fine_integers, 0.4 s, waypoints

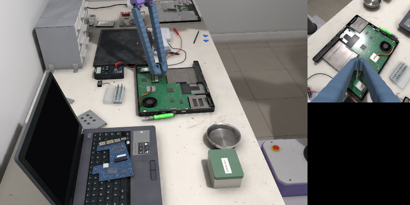R 858 -39 59, -21 32 -93, 85 53 -1, 2. Camera 931 1051 748, -3 -78 -62, -100 6 -2
85823,-3856,5916,-13534,-24381,-2573,192

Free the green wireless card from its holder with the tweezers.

86400,-3651,7159,-13823,-25020,-2111,0
